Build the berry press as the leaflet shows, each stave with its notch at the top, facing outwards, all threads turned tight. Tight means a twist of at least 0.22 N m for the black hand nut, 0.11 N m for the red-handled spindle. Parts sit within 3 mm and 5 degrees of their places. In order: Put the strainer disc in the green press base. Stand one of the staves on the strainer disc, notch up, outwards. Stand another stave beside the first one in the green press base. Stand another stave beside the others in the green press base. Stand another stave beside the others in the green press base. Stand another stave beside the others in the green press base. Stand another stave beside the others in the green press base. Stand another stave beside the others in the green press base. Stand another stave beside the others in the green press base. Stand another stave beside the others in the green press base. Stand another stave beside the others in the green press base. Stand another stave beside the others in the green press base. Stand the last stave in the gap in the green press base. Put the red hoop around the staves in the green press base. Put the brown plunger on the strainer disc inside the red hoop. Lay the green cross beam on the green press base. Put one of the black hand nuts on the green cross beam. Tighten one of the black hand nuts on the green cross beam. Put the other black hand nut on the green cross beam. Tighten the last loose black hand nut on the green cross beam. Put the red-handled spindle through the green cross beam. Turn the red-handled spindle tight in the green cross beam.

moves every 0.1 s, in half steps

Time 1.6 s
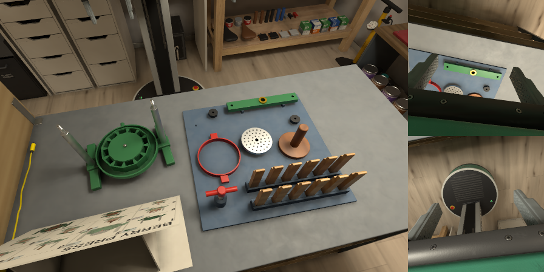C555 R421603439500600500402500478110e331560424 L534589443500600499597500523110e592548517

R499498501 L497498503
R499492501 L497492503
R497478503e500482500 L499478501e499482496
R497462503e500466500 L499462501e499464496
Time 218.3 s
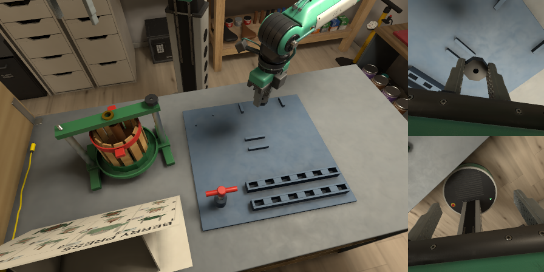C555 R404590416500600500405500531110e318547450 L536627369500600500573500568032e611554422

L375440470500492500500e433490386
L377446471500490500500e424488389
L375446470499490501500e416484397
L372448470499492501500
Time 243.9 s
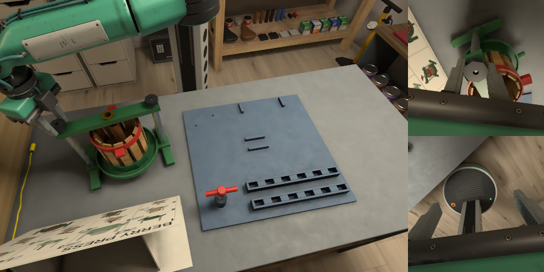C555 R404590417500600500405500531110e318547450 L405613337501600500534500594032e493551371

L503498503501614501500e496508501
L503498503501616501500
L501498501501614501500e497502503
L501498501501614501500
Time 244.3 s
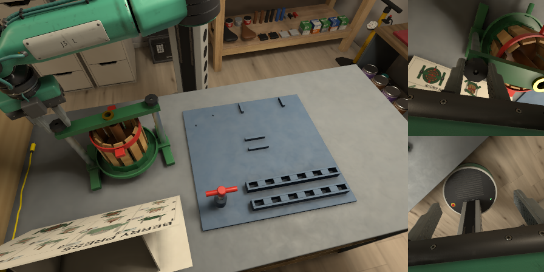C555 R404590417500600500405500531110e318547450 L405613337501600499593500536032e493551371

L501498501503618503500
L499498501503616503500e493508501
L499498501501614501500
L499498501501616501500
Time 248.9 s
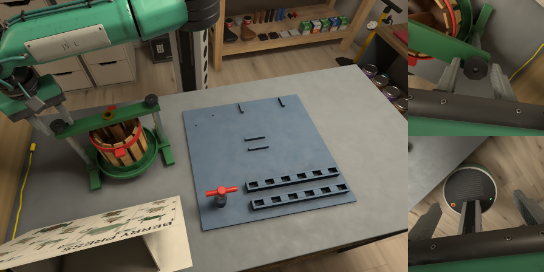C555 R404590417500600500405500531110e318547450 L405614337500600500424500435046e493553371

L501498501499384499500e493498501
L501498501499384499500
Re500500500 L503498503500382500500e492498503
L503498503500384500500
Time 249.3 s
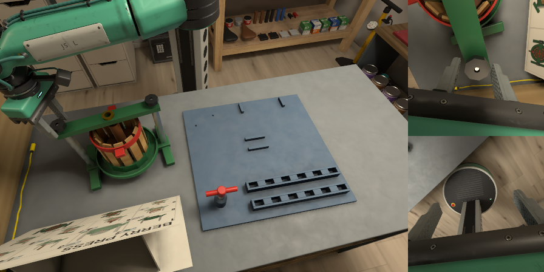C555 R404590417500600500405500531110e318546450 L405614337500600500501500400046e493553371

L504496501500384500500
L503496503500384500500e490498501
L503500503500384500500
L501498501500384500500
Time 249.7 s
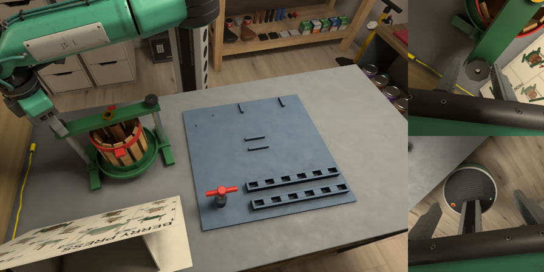C555 R404590417500600500405500531110e318547450 L405614337500600500576500436046e493552371

L504498501500382500500e496498501
L504498501499382499500
L504496501499386499500
L503498503500384500500e493500501
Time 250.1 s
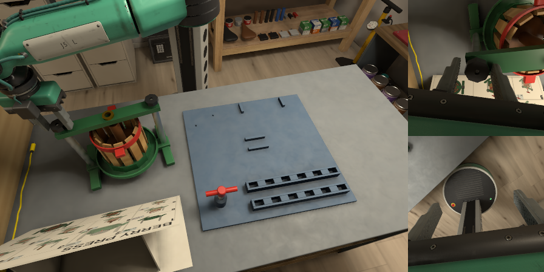C555 R404590417500600500405500531110e318546450 L405614337500600500599500517046e493552371

L503498503500390500480
L501498501500428500500
L503500503500472500500
hold
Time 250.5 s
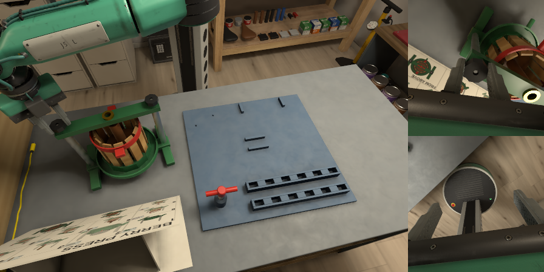C555 R404590417500600500405500531110e318546450 L405614337500600500576499565033e493551371

L501498501499504501500
L501498501499542501491e496502501
L501498501500588503500
Re501502499 L501498501500612503500e496504501
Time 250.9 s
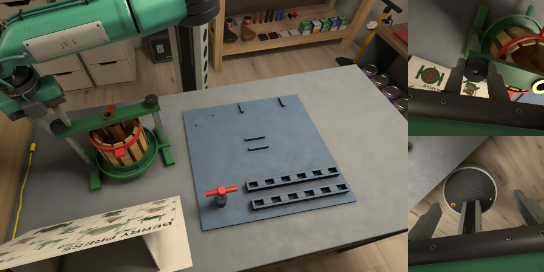C555 R404590417500600500405500531110e318546450 L405614337501600500592499539032e493551371

L500498500500616503500
L500498500501616501500
L500498500501614501500e497504503
L497498500503618503500
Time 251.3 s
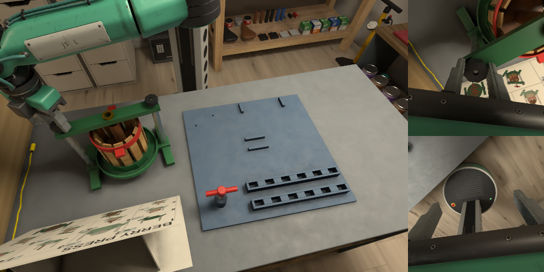C555 R404590417500600500405500531110e318546450 L406614337501600499590499456032e493552371

L497498500503616503500
L497498500503618503500e493508501
L496498501503616503500
L496498501503616503500e492506503
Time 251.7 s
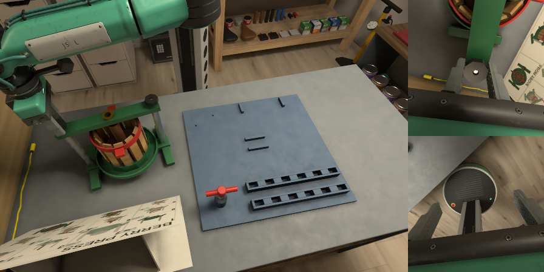C555 R404590417500600500405500531110e318546450 L406614337501600499525499403032e493553371

L494498503503618503500
L496498504503618503500e494508500
L494498506504616501500
L496498507504616501500e490506501
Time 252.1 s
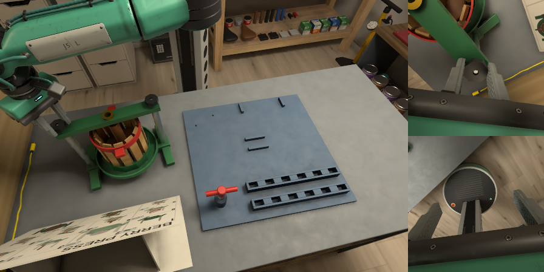C555 R404590416500600500405500531110e318546450 L406614336500600498443499418032e493553370

L496498507504612501500e490504501
L496498507503588500500e489504503
L497498509503560500500e489506503
L497498509503546500500e489504503
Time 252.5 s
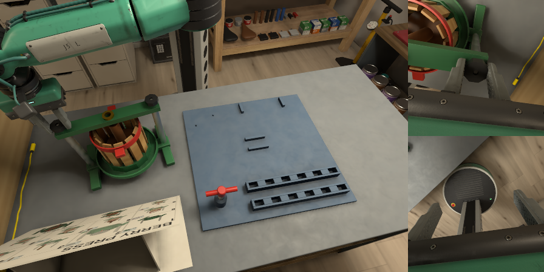C555 R404590416500600500405500531110e318546450 L406614336500600498405499468032e494553370

L497498509503544500500
L497498509504542499500
L497498509504540499500
L497498509503528500500
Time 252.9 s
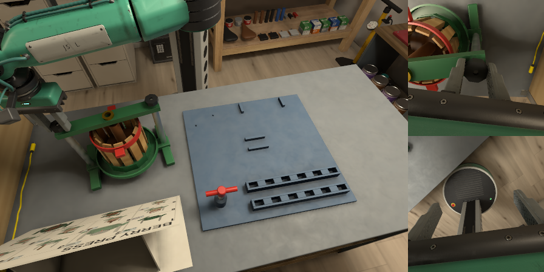C555 R404590416500600500405500531110e318546450 L405614336500600499400500497032e493554370

hold
hold
L501498504500500500500
hold
hold
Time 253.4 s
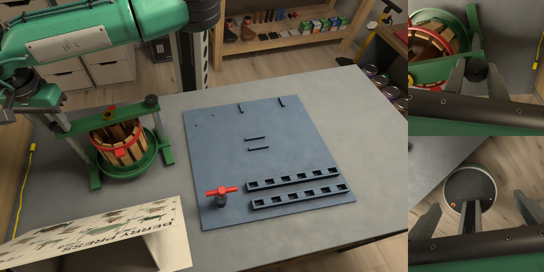C555 R404590417500600500405500531110e318546450 L405614336500600499400500502032e493554370

hold
L503498503
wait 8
L503498503500500500516
hold
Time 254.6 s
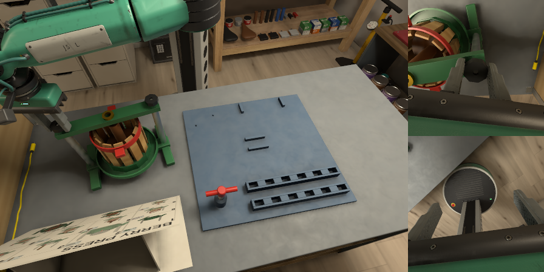C555 R404590417500600500405500531110e318546450 L405614336500600499400500502045e494554370

hold
hold
L503490503
L501470504501504501500
L504452504
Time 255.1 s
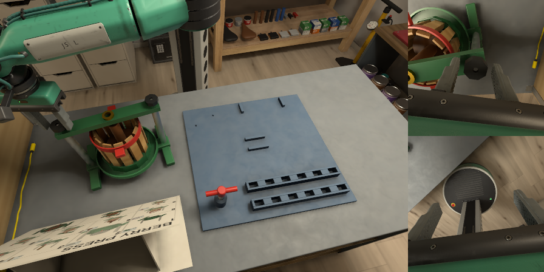C555 R404590416500600500405500531110e318546450 L405611336500600500400500503048e494553370

L520448500500500500500
L542458491500490500500
L571480482501472499500
L590500474501448499540e572496487
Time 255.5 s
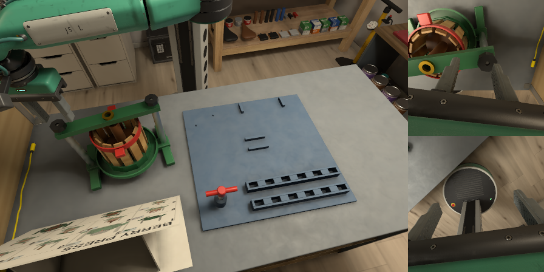C555 R403590417500600500405500531110e318546450 L413603335500600500400500494048e501549369

L597514472500424500540e582500488
L595518475500408500540e576508491
L592522478500402500530e571514494
L590524477499402499500e571512499
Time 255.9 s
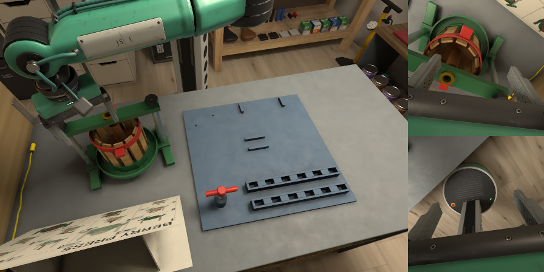C555 R404590417500600500405500531110e318546450 L433607328499600500424500435104e520550367

L589524475500402497500e565512502
L589526475501400499500e565514505
L587528477500402500500e559512505
L590530477500400500500e558516507
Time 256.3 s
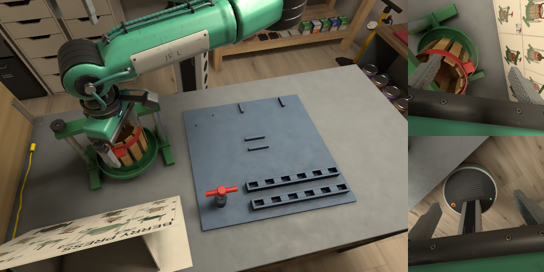C555 R404590416500600500405500531110e318546450 L452614322500600500488500401104e535552368

L589528475500400500500e555514509
L587530477501402499500e551512511
L587532477501402499500
L587534477499402499500
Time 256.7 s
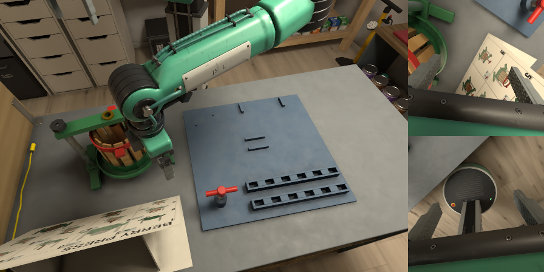C555 R404590416500600500405500531110e318546450 L471620317500600501558501419104e548555370

L587534477499400499500
L587534477499400499500e538514512
L585536477500402500500e533512512
L585536477500410500500e533516512
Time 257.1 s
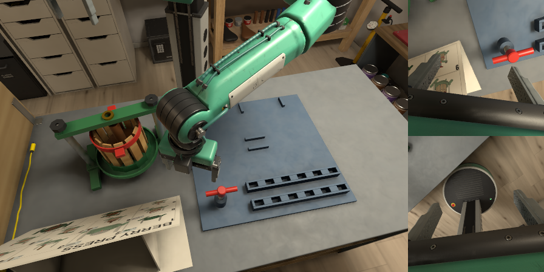C555 R404590416500600500405500531110e318546450 L490629311500600500598500480104e559558374

L582538479500430500500e527518512
L572538481499454499500
L554528485499476499500
L532524495
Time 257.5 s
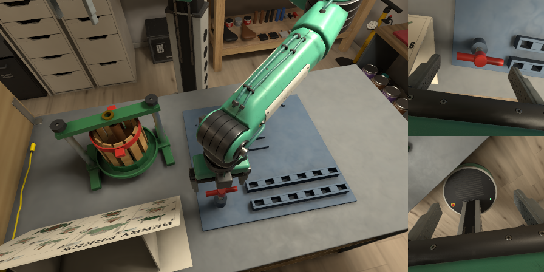C555 R404590417500600500405500531110e318546450 L505637306500600500599500517104e565561377

L511506497
L501500501
hold
hold
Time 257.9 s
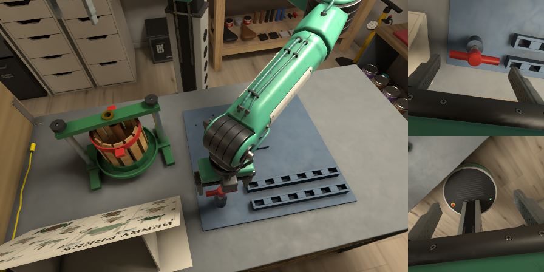C555 R404590416500600500405500531110e318546450 L507638306500600500598500517104e565562377

L497518506
L494536506
L496538504
L499530501
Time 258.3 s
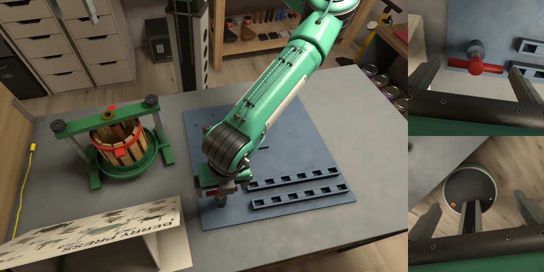C555 R404590416500600500405500531110e318546450 L507645306500600500598500517104e564565377

L500516503
hold
hold
L500498503500500500472
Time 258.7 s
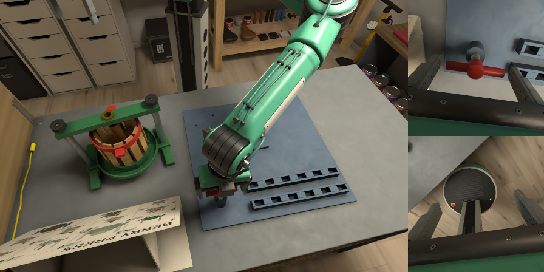C555 R404590417500600500405500531110e318546450 L507647306500600500599500517104e563566377

hold
hold
hold
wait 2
L499478501500500500490
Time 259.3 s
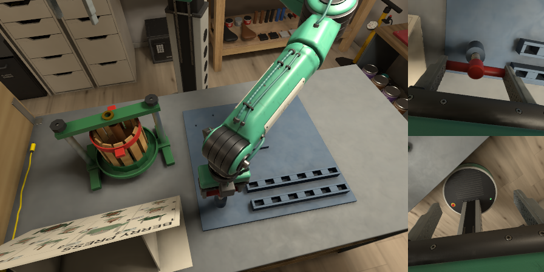C555 R404590416500600500405500531110e318546450 L507647306500600500599500517083e563566377

L497454503
L496430504
L489414509e504464499
L463408523e499458496
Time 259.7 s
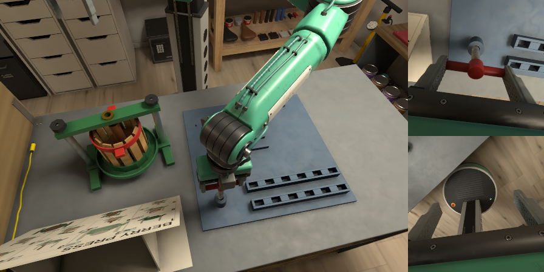C555 R404590416500600500405500531110e318546450 L506634307500600500599500517083e565561377

L438410534e484462490
L420416545500498500500e474468486
L409418550500496500500e467468485
L406426556500494500500e459474482
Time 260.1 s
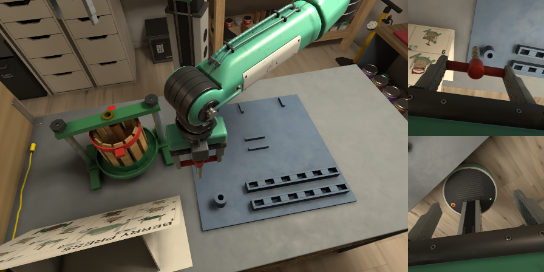C555 R404590416500600500405500531110e318546450 L490617315500600500598500519083e562553375

L403424553500494500500e453468482
L403430556500494500500
L403432556
L401436555501496501500
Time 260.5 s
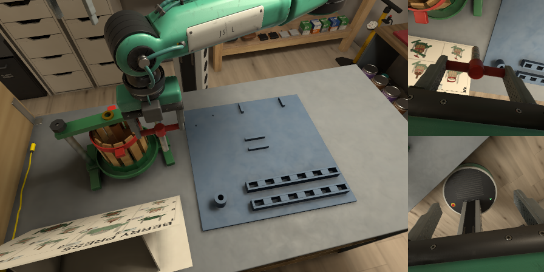C555 R404590416500600500405500531110e318546450 L469601327500600500597500523083e552546372

L401438555501494501500e428472482
L399438557500494500500e422466485
L400442559500496500500e419470488
L407452555500496500500e421474492
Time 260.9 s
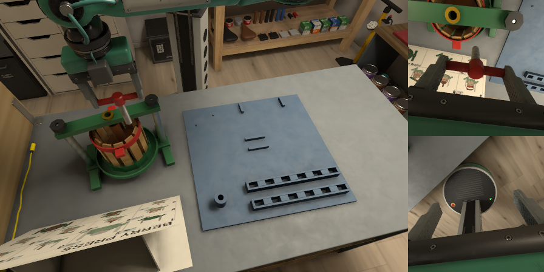C555 R404590416500600500405500531110e318546450 L447589339500600500596500526083e536540369

L417460547
L441474534
L463488523
L485496513
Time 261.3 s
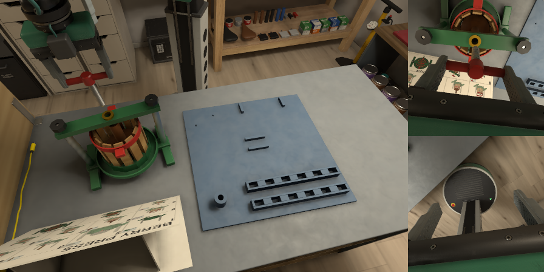C555 R403590417500600500405500531110e318546450 L433584347500600500596499528083e524537368

hold
hold
hold
hold
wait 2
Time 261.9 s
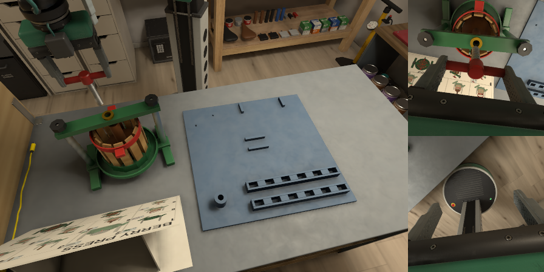C555 R404590417500600500405500531110e318546450 L433584347500600500596500528083e524537368

L504498501
hold
hold
hold
L503518506
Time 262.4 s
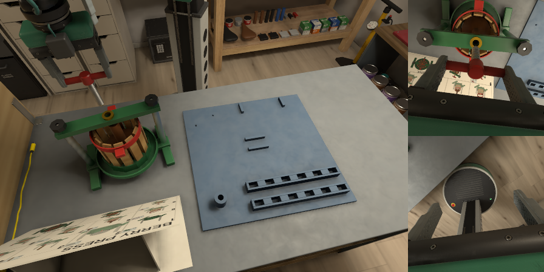C555 R404590416500600500405500531110e318546450 L433584347500600500596500528083e524537368

L503540506
L504544504
L503532503
L503526503
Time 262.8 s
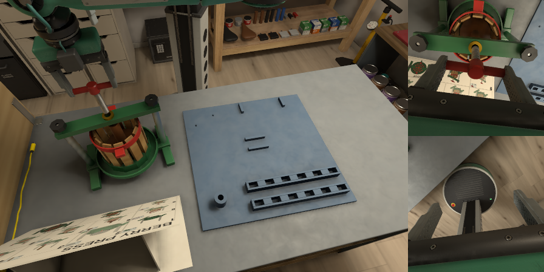C555 R404590416500600500405500531110e318546450 L433593347500600501596500528083e525541367

L501518501e500504500
L501510501e497500500
hold
hold
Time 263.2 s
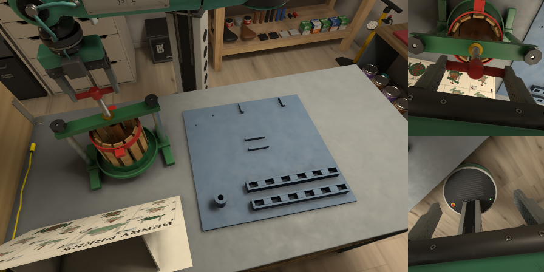C555 R404590416500600500405500531110e318546450 L433596347500600500596500528083e525542367

L501498504500544500500
L504498504500586500500
L503498503500604503500e499510499
L503498503500604503500
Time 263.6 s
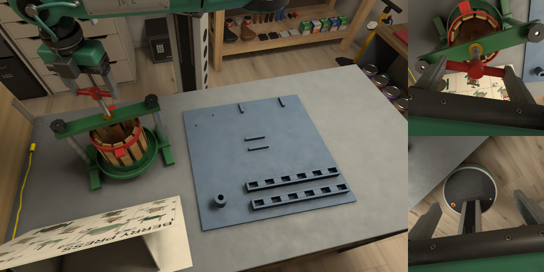C555 R404590416500600500405500531110e318546450 L433596347500600500597500477083e525543367

L503498503501606501500
L503498503501606501500e500508500
L501498501501604501500
L501498501501604501500
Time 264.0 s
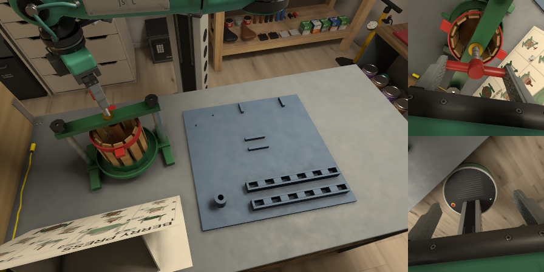C555 R404590417500600500405500531110e318546450 L433596347501600499553499415083e525544367

L501498501503604503500e500506500
L501498501503604503500
L500498503504606501500
L500498503504604501500e493510499
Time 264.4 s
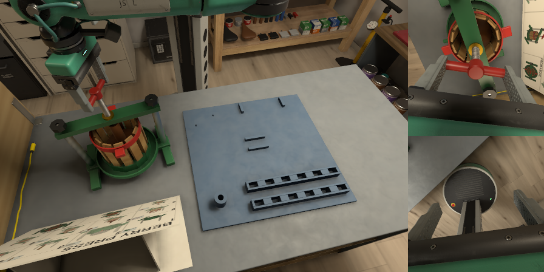C555 R404590417500600500405500531110e318546450 L433596347500600499477499403083e525546367

L500498503504606501500
L500498503503606500500e490504499
L500498503503604500500
L500498503504596499500
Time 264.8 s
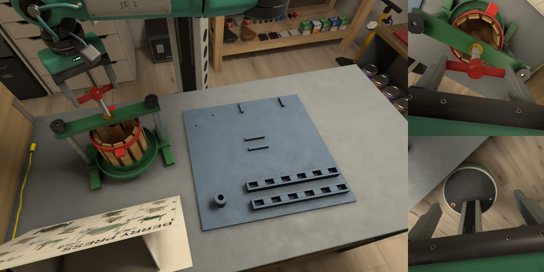C555 R404590416500600500405500531110e318546450 L433596346499600499415499448083e525546367

L500498503504560499500
L500498503501522499500
hold
hold
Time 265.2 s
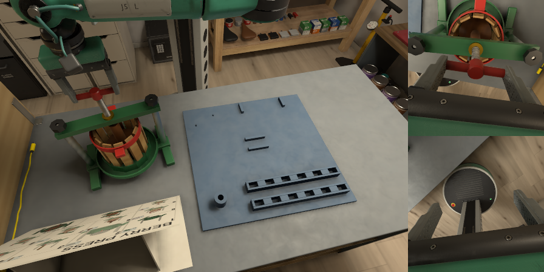C555 R404590416500600500405500531110e318546450 L433596346499600500404499473083e525547367

L500498503501500499520
hold
hold
hold
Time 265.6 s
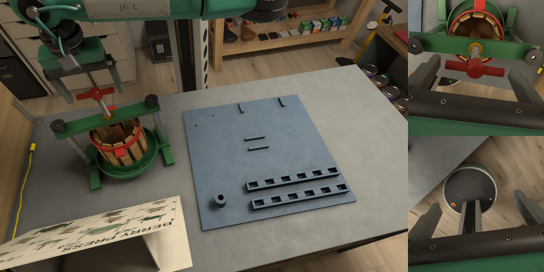C555 R404590417500600500405500531110e318546450 L433596347500600500404500473103e525547367

L501498507
L503498528e500494500
L507498549
L534498559
